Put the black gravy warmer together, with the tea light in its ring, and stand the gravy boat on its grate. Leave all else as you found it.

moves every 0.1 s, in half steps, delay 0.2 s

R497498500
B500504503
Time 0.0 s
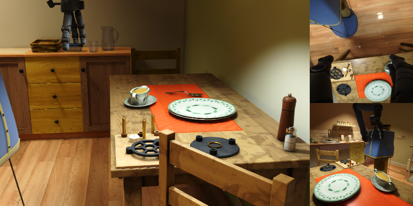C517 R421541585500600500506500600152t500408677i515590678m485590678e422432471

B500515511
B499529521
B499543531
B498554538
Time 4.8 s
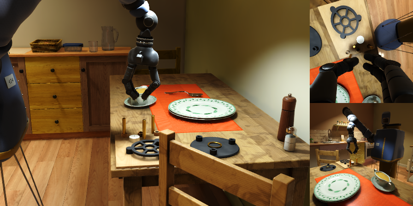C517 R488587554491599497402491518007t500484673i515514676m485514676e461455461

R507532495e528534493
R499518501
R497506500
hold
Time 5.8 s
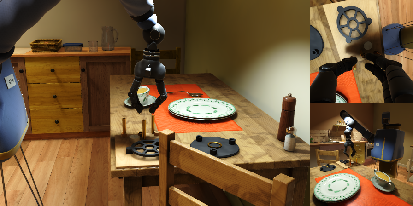C517 R492595551491599495401492514021t500477676i515520678m485520678e467462460

R497496503
hold
hold
R497510500
R494524500501500499500
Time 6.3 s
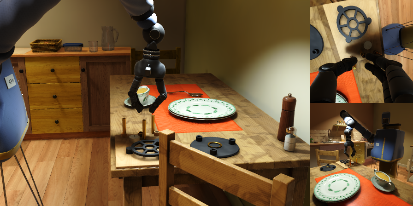C517 R491595552491599495401492514021t500477676i515520678m485520678e466462460

R493532499
R493530499
R494530500
R496530502
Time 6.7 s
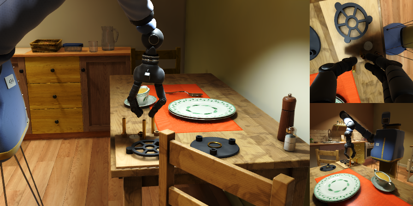C517 R491600551492600495401492514021t500477676i515520678m485520678e468464459

R499528501
R499522501e510512507
R496512502e506506505
hold
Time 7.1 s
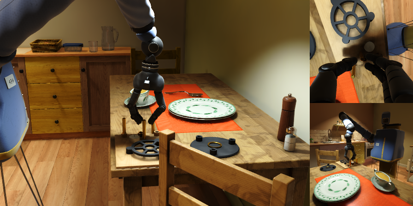C517 R491607551491600495401492514021t500477676i515520678m485520678e472468461

hold
Rt500503500i500497500m500497500
Rt500504500i500496500m500496500
Rt500504500
Rt500504500i500496500m500496500
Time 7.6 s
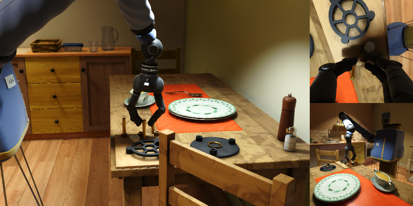C517 R490607551491600495401492514018t500479676i515519678m485519678e472468461

R499498501t500504500i500496500m500496500
Rt500504500i500496500m500496500
Rt500504500i500496500m500496500
Rt500504500i500496500m500496500
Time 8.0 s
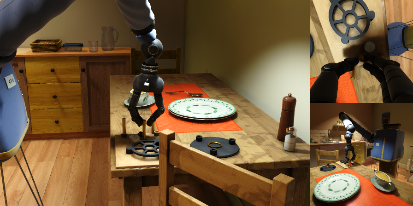C517 R490607551492600496401492514008t500484676i515515678m485515678e472468461

Rt500499500i500501500m500496500
Rm500496500
Rt500501499i500499499m500499500
Rt500504499i500496499m500499499
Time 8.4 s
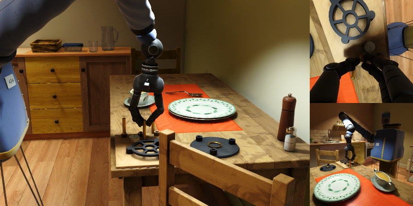C517 R490607551492600496401492514004t500485677i515514679m485511678e472468461

Rt500507498i500494498m500498498
Rt500508497i500492498m500496498
Rm500497499
hold
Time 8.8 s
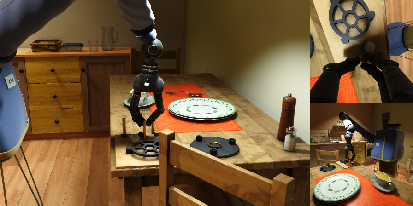C517 R490607551492600496401492514002t500486676i515514678m485508677e472468461

Ri500492497
hold
hold
R499478501
